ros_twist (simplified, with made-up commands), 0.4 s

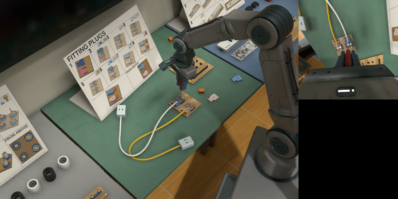R 489 -136 873, 1 0 -100, 86 -51 1, 20. Base. Camera 147 788 1932, 30 -57 -76, -90 -44 -2

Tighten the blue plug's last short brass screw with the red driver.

twist: {linear: {x: 0.001, y: -0.001, z: 0.002}, angular: {x: 0.01, y: 0.01, z: 0.09}}
gripper: {position: 0.015}
cmd_vel: {linear: {x: 0.000, y: 0.000}, angular: {z: 0.000}}
